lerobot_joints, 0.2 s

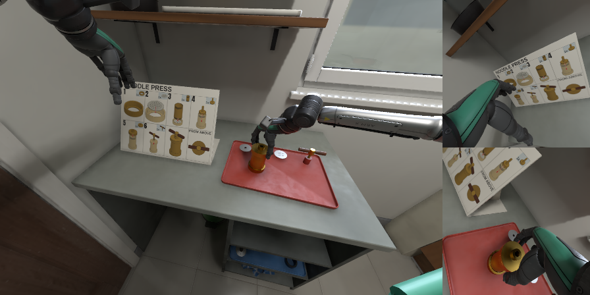R joints 126 70 -121 113 -108 51 -139, 545 -267 107, 1 0 -100, 99 16 1, 68, tips 15 4 125, 24 88 126, 6 87 125, -10 40 66, -22 39 59. L joints 103 36 -60 91 63 -98 46, 589 138 317, 0 0 -100, -100 0 0, 96, tips 15 12 123, 21 -106 124, 4 -106 125, -13 -107 122, -28 -104 102. Torso joints 211. Base. Camera 161 -19 450, 76 -18 -63, -21 -98 3
{"right_j1.pos": 125.8, "right_j2.pos": 69.8, "right_j3.pos": -120.7, "right_j4.pos": 112.9, "right_j5.pos": -108.0, "right_j6.pos": 50.6, "right_j7.pos": -138.6, "right_grip.pos": 71, "right_thumb_x.pos": 15.0, "right_thumb_y.pos": 3.9, "right_thumb_z.pos": 124.7, "right_index_x.pos": 23.9, "right_index_y.pos": 88.0, "right_index_z.pos": 125.6, "right_middle_x.pos": 5.8, "right_middle_y.pos": 86.6, "right_middle_z.pos": 125.2, "right_ring_x.pos": -9.9, "right_ring_y.pos": 40.0, "right_ring_z.pos": 66.1, "right_little_x.pos": -21.5, "right_little_y.pos": 39.1, "right_little_z.pos": 59.5, "left_j1.pos": 103.3, "left_j2.pos": 35.5, "left_j3.pos": -60.2, "left_j4.pos": 90.5, "left_j5.pos": 63.3, "left_j6.pos": -98.2, "left_j7.pos": 46.0, "left_grip.pos": 100, "left_thumb_x.pos": 15.1, "left_thumb_y.pos": 12.0, "left_thumb_z.pos": 123.1, "left_index_x.pos": 21.1, "left_index_y.pos": -105.7, "left_index_z.pos": 124.2, "left_middle_x.pos": 4.0, "left_middle_y.pos": -106.2, "left_middle_z.pos": 125.3, "left_ring_x.pos": -12.5, "left_ring_y.pos": -106.9, "left_ring_z.pos": 121.5, "left_little_x.pos": -28.1, "left_little_y.pos": -104.4, "left_little_z.pos": 102.2, "t1.pos": 210.6, "forward.pos": 0.0, "left.pos": 0.0, "turn_left.pos": 0.0}

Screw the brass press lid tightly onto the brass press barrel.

{"right_j1.pos": 125.7, "right_j2.pos": 68.7, "right_j3.pos": -120.3, "right_j4.pos": 114.0, "right_j5.pos": -112.0, "right_j6.pos": 54.7, "right_j7.pos": -128.5, "right_grip.pos": 64, "right_thumb_x.pos": 15.1, "right_thumb_y.pos": 6.1, "right_thumb_z.pos": 124.7, "right_index_x.pos": 23.9, "right_index_y.pos": 84.0, "right_index_z.pos": 125.6, "right_middle_x.pos": 6.8, "right_middle_y.pos": 81.6, "right_middle_z.pos": 125.2, "right_ring_x.pos": -9.9, "right_ring_y.pos": 40.0, "right_ring_z.pos": 65.9, "right_little_x.pos": -21.3, "right_little_y.pos": 39.1, "right_little_z.pos": 59.5, "left_j1.pos": 103.3, "left_j2.pos": 35.6, "left_j3.pos": -60.2, "left_j4.pos": 90.6, "left_j5.pos": 63.3, "left_j6.pos": -98.2, "left_j7.pos": 46.0, "left_grip.pos": 100, "left_thumb_x.pos": 15.1, "left_thumb_y.pos": 12.0, "left_thumb_z.pos": 123.1, "left_index_x.pos": 21.1, "left_index_y.pos": -105.7, "left_index_z.pos": 124.2, "left_middle_x.pos": 4.0, "left_middle_y.pos": -106.2, "left_middle_z.pos": 125.3, "left_ring_x.pos": -12.5, "left_ring_y.pos": -106.9, "left_ring_z.pos": 121.5, "left_little_x.pos": -28.1, "left_little_y.pos": -104.4, "left_little_z.pos": 102.2, "t1.pos": 210.6, "forward.pos": 0.2, "left.pos": 0.0, "turn_left.pos": 0.0}
